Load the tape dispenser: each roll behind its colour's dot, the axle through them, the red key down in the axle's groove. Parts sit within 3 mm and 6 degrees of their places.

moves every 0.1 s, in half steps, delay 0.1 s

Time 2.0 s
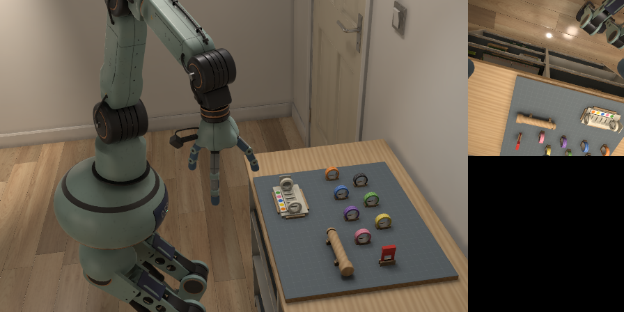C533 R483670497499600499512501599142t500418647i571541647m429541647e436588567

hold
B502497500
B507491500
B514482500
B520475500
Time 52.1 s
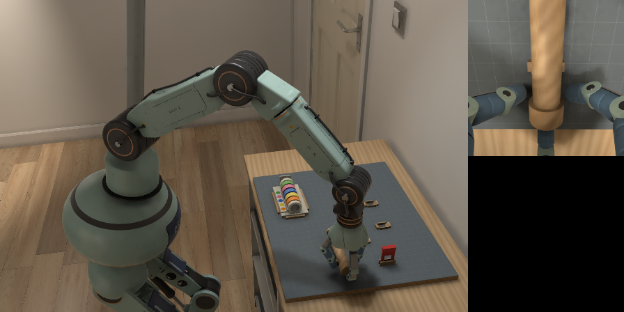C533 R557747500500600500592500462044t500470647i526515647m474515647e498628531

Rt500505500i495497500m505497500
Rt500505500i495497500m505497500
Rt500505500i495497500m505497500
Rt500505500i497498500m505497500
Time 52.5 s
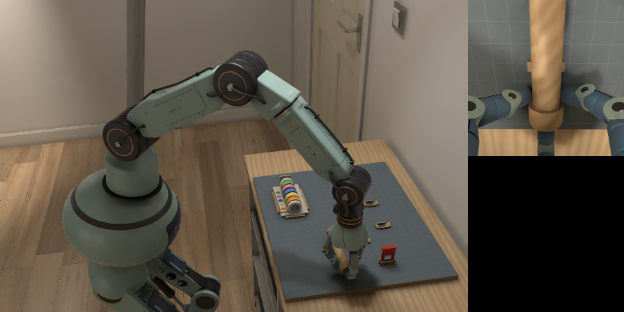C533 R557747500500600500592500462032t500476647i521512647m479512647e498628531

Rt500506497i492495496m508496496
Rt500511494i484491491m515491491
Rt500516492i478488487m521488487
Rm520488489
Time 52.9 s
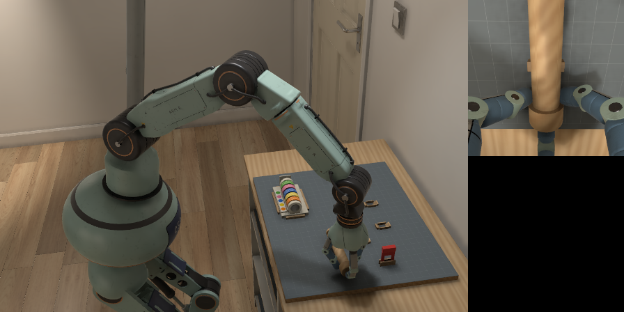C533 R557747500500600500592500462028t500478646i519511647m481511646e498628531

Ri480489489m520489489
hold
hold
R497480503
R491462508
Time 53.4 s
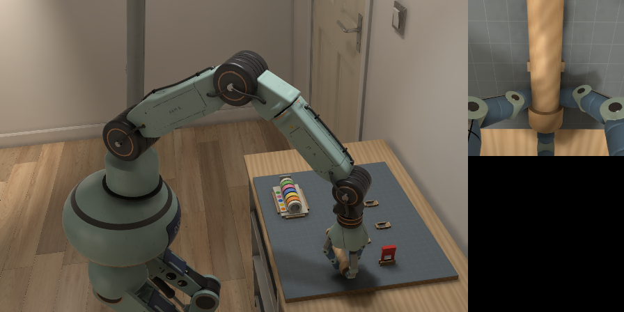C533 R557747500500600500592500462027t500478646i518510646m481511646e498628531

R469472529
R446492548501500501500
R434504559
R430508560
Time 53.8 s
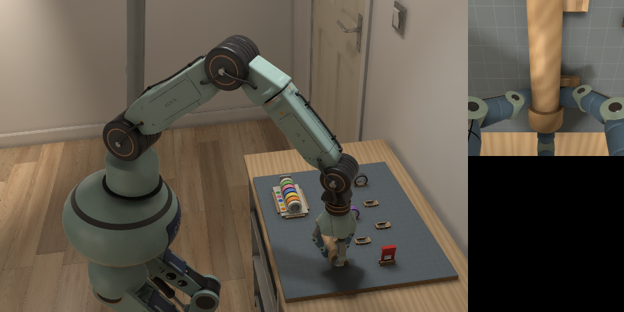C533 R549742508500600500592500462027t500478646i519510646m481511646e493621535

R442508552501500501500
R456506544
R473508536
R486510532
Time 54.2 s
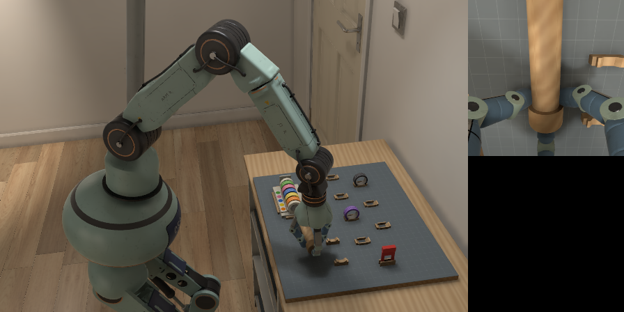C533 R538744519500600501592500462027t500478646i519510646m481511646e489613540

R494508522501500501500
Ri480491489m519488489
hold
hold
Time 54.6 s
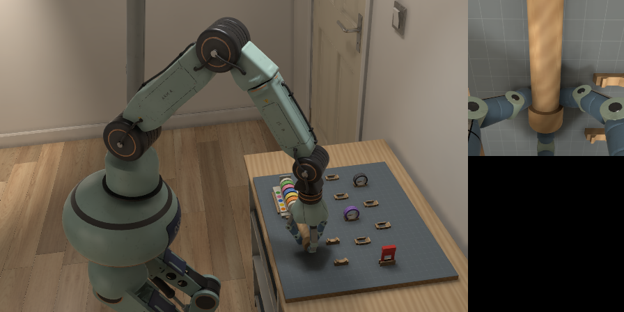C533 R536745522500600501592501462027t500478646i518510646m481511646e489613542

R500500506500502500500
R498500513
R498500516t500513494i483492491m517490491
R500500514t500510496i486494494m514492494
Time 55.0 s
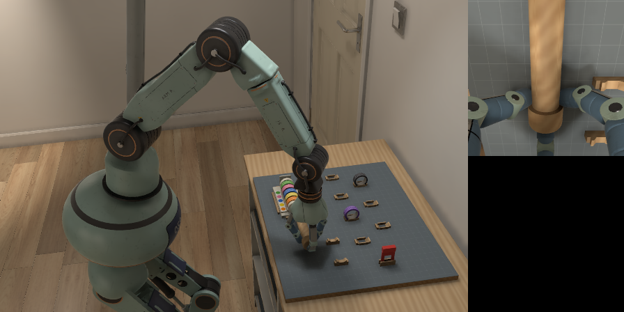C533 R536745524500600501592501461027t500478646i518510646m481510646e489612543

hold
R500500503t500512495i484493492m516490492
Rt500514494i481492490m518489490
Rt500515493i479491489m520488489
R500500503
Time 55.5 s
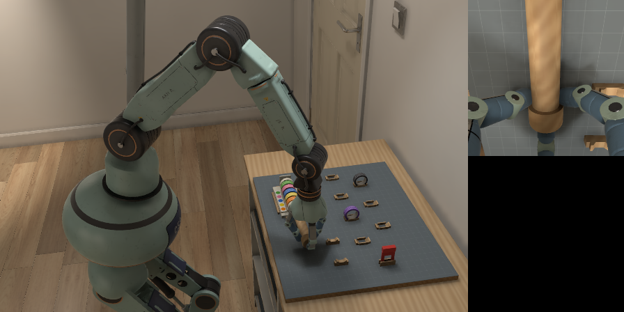C533 R536746526500600501592501461027t500478646i519510646m481511646e489612544

R498500518500502500500m519488489
R496498534
R494498544
R493500545
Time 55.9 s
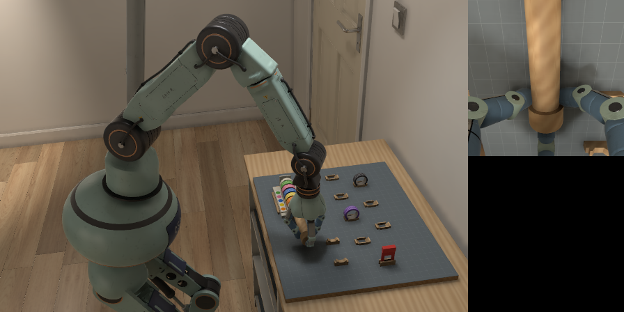C533 R536745529500600501592501461027t500479646i519510646m482511646e489611545

R494500547
R494500547
R494500547
R494500547
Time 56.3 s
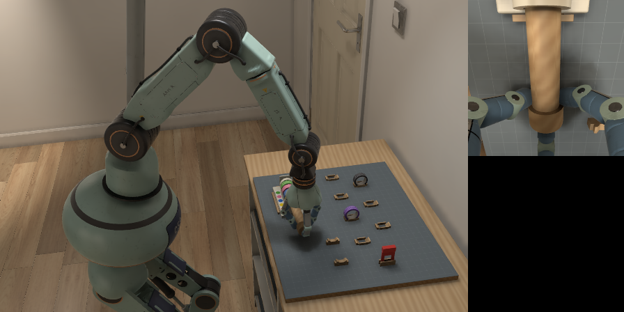C533 R534745539500600501592500461027t500479646i519510646m481511646e488610550

R496500545
R496500539
R496500534
R498500524
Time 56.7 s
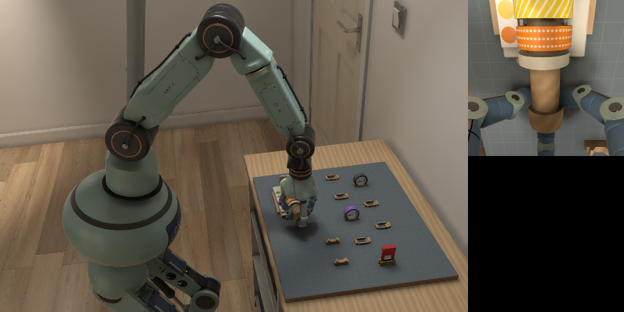C533 R533745549500600501592500461027t500479646i518510646m481511646e488609555

R498500518
R499500517
R500500511
Rt500513494i481493491m517489491
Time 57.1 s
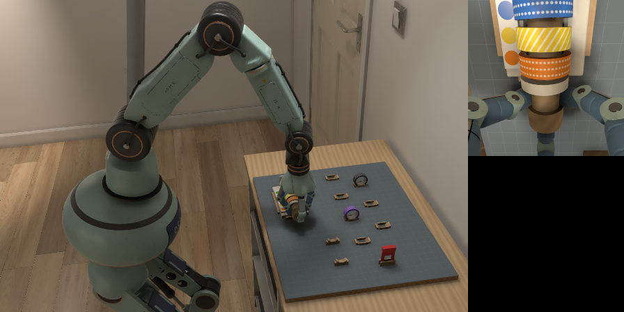C533 R532745554500600501592500461027t500479646i518510646m481511646e487608557

Rt500515493i479492489m519487489
hold
Rt500497499i499500498m499501501
Rt500493499i504502499m498502501
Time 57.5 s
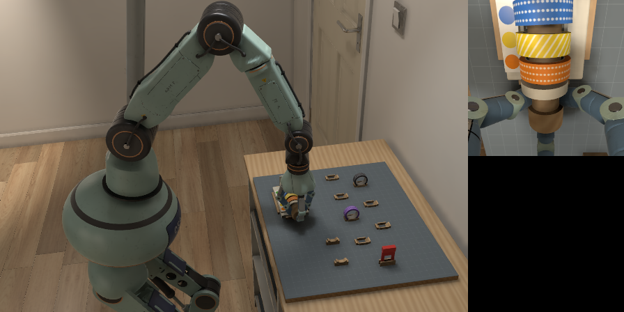C533 R532745554500600501592501461027t500479646i518510646m481511646e487608557

Rt500495498i504503499m497503501
Rt500494498i504503499
Rt500489500i506504500m500501500
Rt500489502i508505501m501499499
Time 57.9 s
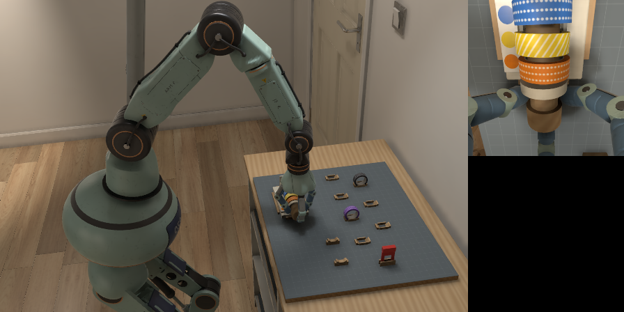C533 R533745554500600501592501461037t500472644i522512645m478513647e487608557

Ri509505502m502498500
Ri508505502
Rt500499501i505503501m501499500
hold
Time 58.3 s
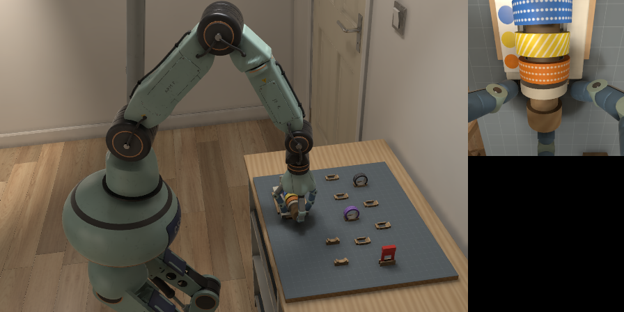C533 R532745554500600501592501461050t500461646i532518647m480512647e487608557

hold
R498500507
R498500513
R498500513
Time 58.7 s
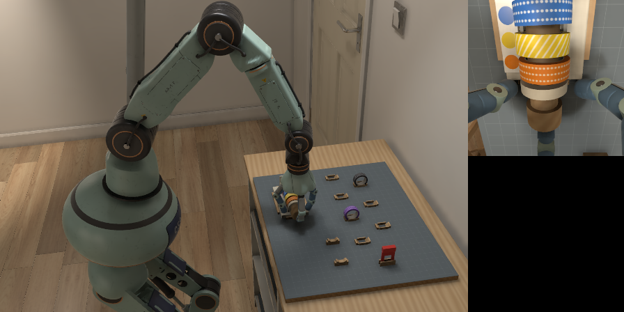C533 R532745555500600501592501461052t500461647i534519647m480512647e487608557

R498500513
R498500516
R497500514
R498500507
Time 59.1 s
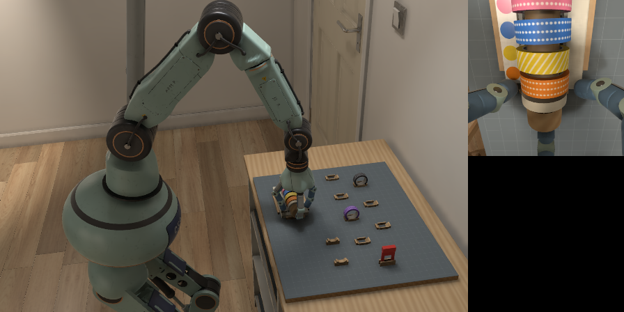C533 R532745558500600501592500461052t500461647i534519647m480512647e487608559

R500500503
Rm502499499
Rm502498499
R500498497m504497498
R502488490
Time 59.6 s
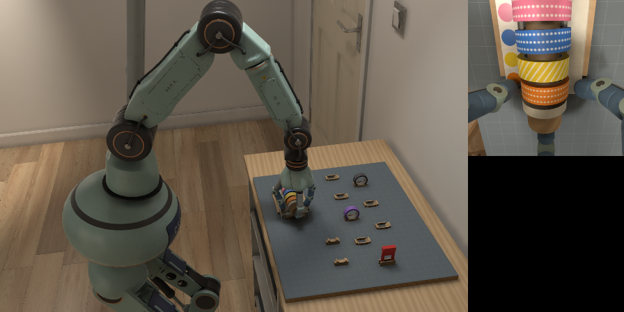C533 R532745559500600501592501461053t500461647i534519647m479512647e487608559

R502472482m505497498
R506448480m502499500
R515432478500498500500m499501501
R538448464500490500500m497502501
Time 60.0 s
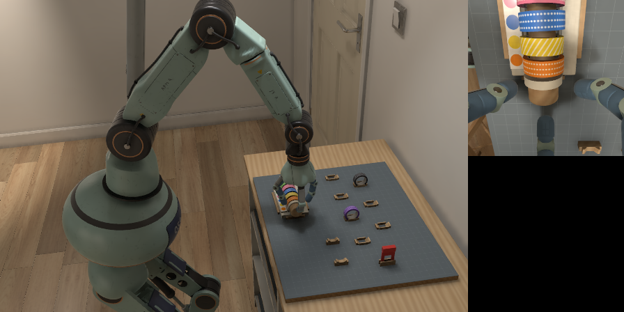C533 R533737555500600501592500461049t500461647i534519647m483509645e483605558

R563474447500482500500
R580492439500478500500
R586500433500476500500
R586502433499478499500
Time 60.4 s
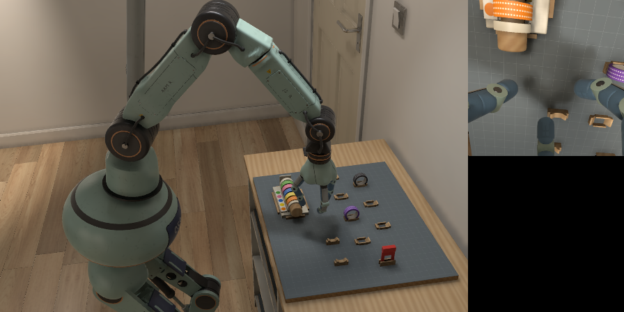C533 R547731543500600501596501474051t500461647i534519647m481511646e485606554

R586500433499478499500
R586500433499476499500
R587502432499476499500
R588502433499478499500
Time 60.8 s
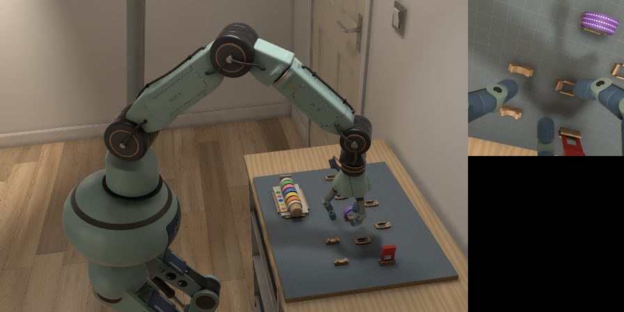C533 R566732528499600501600501491051t500461647i534519647m480511646e495618547

R587500435499478499500
R578500440499480499500
R570500446499482496500
R555500459499486496500
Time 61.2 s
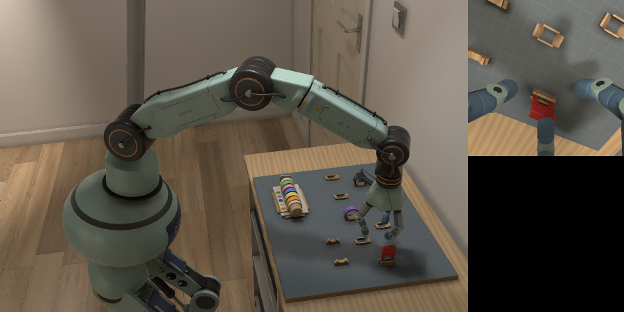C533 R583732515499600501600501507052t500461647i534519647m480511646e505636540

R538498473499490499500
R520498486
hold
hold
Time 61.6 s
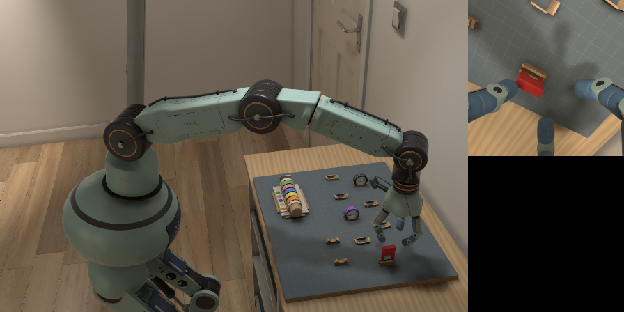C533 R590732509499600500599501513052t500461647i534519647m480511646e510650536

hold
R500500500
Rt500489500i491495500m506497501
Ri494497502
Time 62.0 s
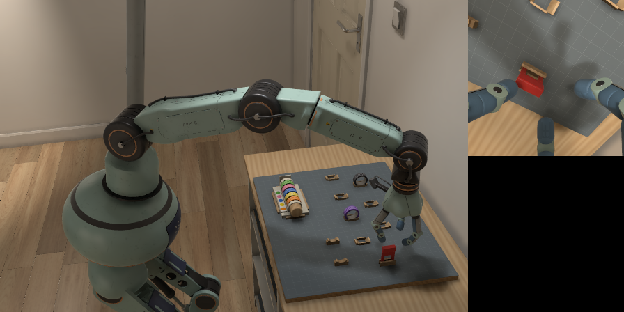C533 R590732509499600500599501513052t500460647i534519647m481511646e510649536

Ri494497502m506496501
Ri494497502m506496500
Ri494496502m508496499
Ri494496501m506497499
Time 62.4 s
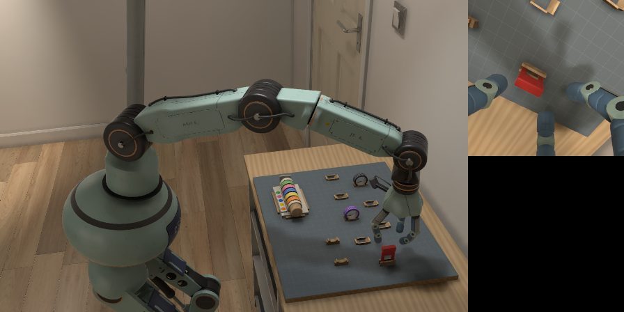C533 R590732509500600500599500513046t500450647i526515649m488507648e510649536

Ri492495500
Ri490495499
Ri490494498
Ri489494497
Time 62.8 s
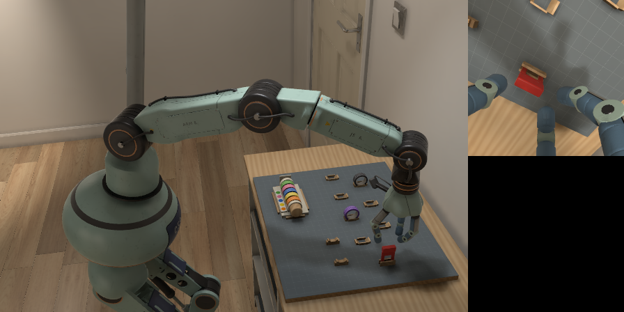C533 R590732509500600500599500513036t500450647i516509650m493504647e510649536

hold
hold
R503512497
R506524495499500499500
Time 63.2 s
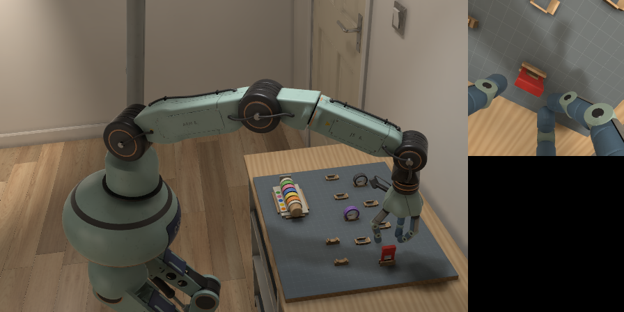C533 R590732509500600500599500513029t500450647i508505647m493504647e510649536

R504530496
R500528497
R496524498
R496520498
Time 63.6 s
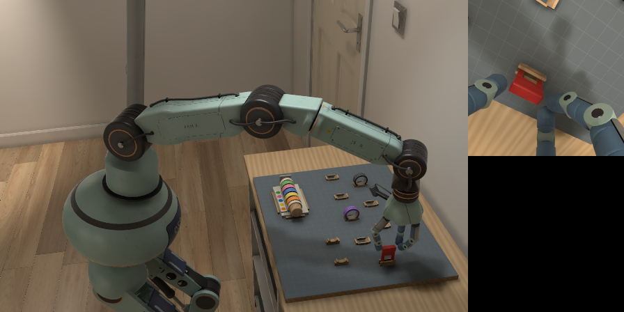C533 R591738509500600499599500513029t500450647i508505647m493504647e511653536

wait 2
R500500500
hold
Rt500506500i496498498m504498498
hold
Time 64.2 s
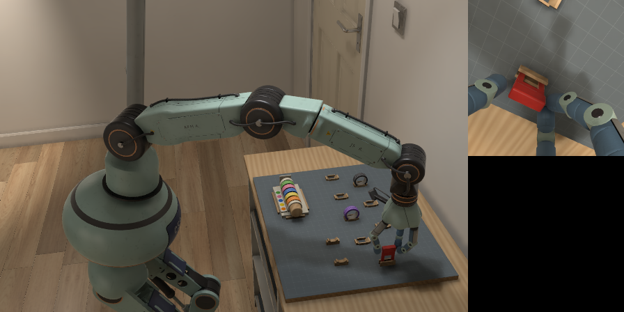C533 R590740508500600499599500513029t500450647i508505647m493504647e511653536

Rt500506500i496498498m504498498
Rt500505500i496498498m504498498
Rt500505500
Rt500505500
hold
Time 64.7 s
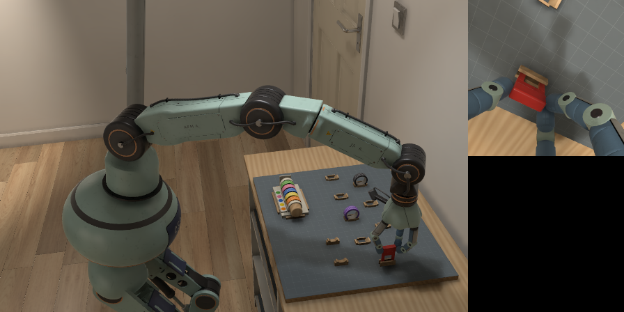C533 R590740508500600499599500513023t500456647i507504647m494503646e511653536

hold
Rt500504499
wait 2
R500478500
R500456500
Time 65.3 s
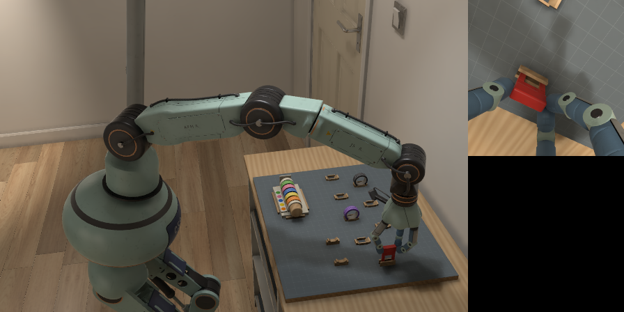C533 R590740508500600499599500513023t500457647i507504647m494504646e511653536

R500440500
R497440503
R487446518
R473462539
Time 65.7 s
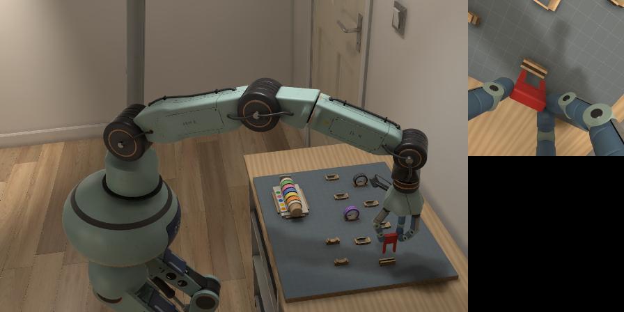C533 R590728509500600499599500513023t500457647i507504647m494504646e509647536

R457478562
R444492580
R436498590
R435500591
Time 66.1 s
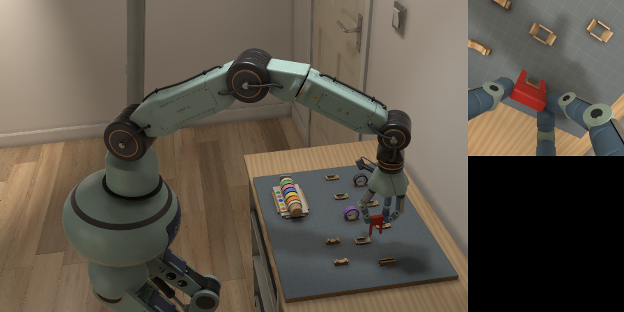C533 R582723521501600499599499513023t500457647i507504647m494504646e503630543

R435500588
R436500587
R439500587
R438500589
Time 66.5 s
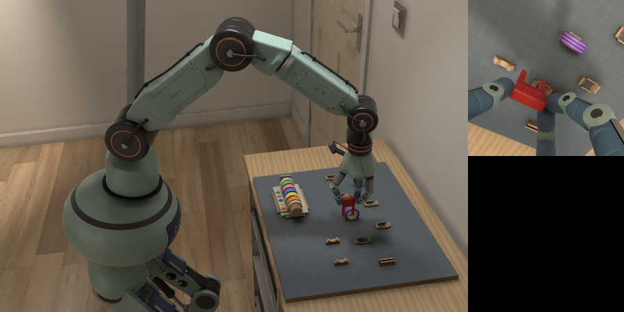C533 R568723541501600499599499513023t500457647i507504647m494504646e493615553

R436500590
R436500587
R436500590
R438500589503500503500
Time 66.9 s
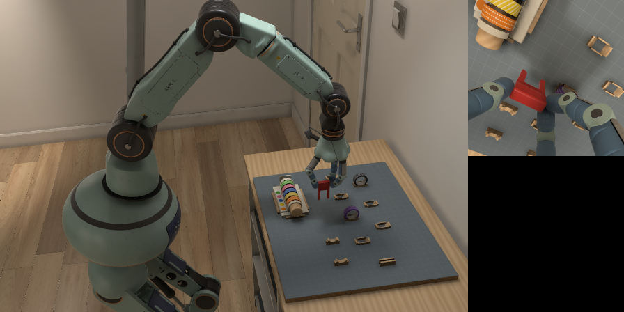C533 R554723560501600499599499513023t500457647i507504647m494504646e485606561

R439500587
R439500584
R444498577
R453500566
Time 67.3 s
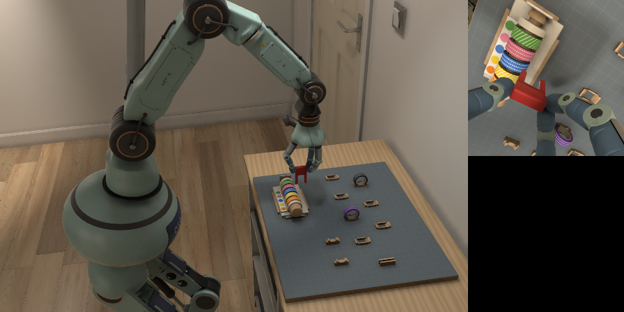C533 R540723580500600500599500513023t500457647i507504647m494504646e478601567

R467506547
R481512529
R491510514
R497506503
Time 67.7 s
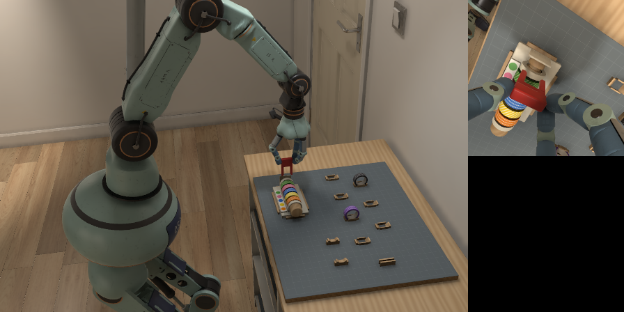C533 R533724591500600500599500513023t500457647i507504647m494504646e475599571

hold
hold
hold
R501510499
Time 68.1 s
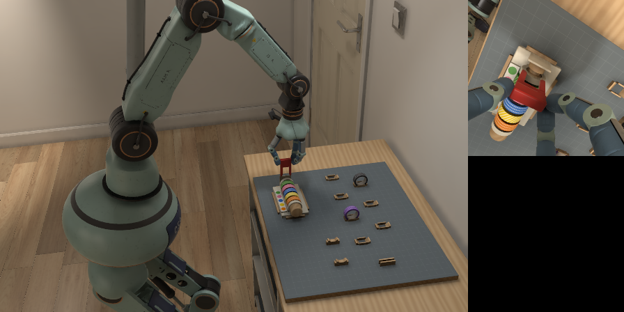C533 R532725591500600500599500513023t500457647i507504647m494504646e475600571

R503518497501500501500
R503520497
R503518497
R500518497
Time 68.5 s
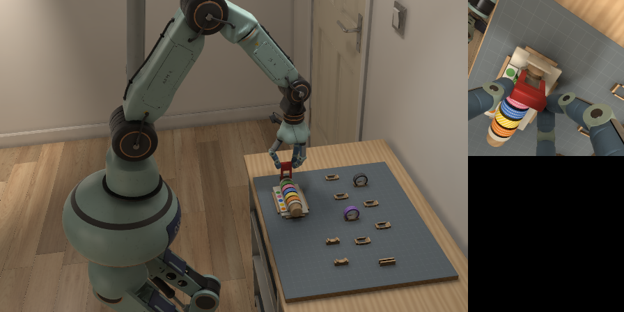C533 R533729591499600501599501513023t500457647i507504647m494504646e477601572

R500516497
R501510499
hold
R500502500
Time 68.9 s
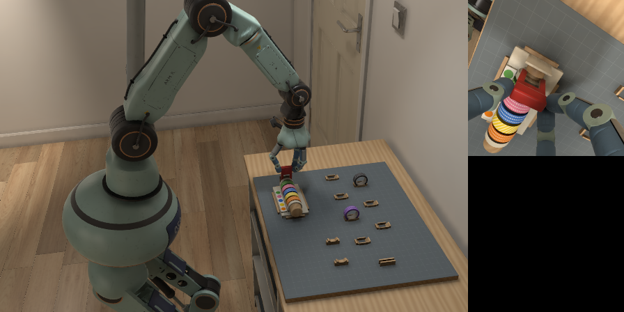C533 R533731590499600501599501513023t500457647i507504647m494504646e479603572

hold
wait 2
R499506501499500499500
R497512503496500498500
R497516503
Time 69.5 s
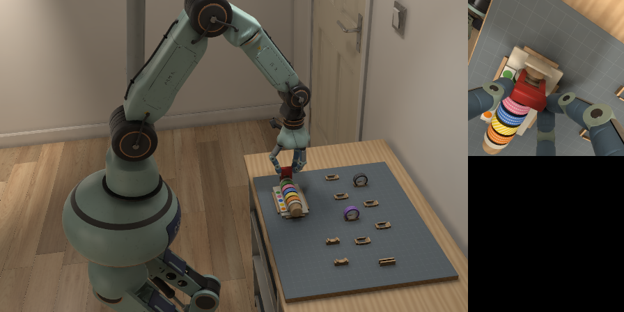C533 R533733590500600500599500513023t500457647i507504647m494504646e480603572

R500518500
R500518500499500499500
R500516500
hold
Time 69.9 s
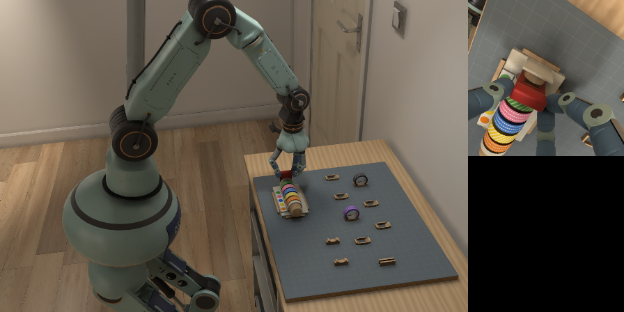C533 R533736591500600499599500513023t500457647i507504647m494504646e482604573

hold
hold
Rt500494501i501500500m499500501
Rt500494500i501500500m499500500
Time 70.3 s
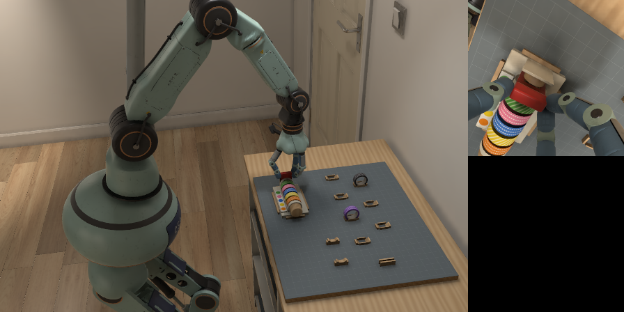C533 R532737591501600499599500513023t500457647i507504647m494504646e482605574

Rt500494500i500500499
Rt500494500i499500500
Rt500494500i499500500
Rt500495500
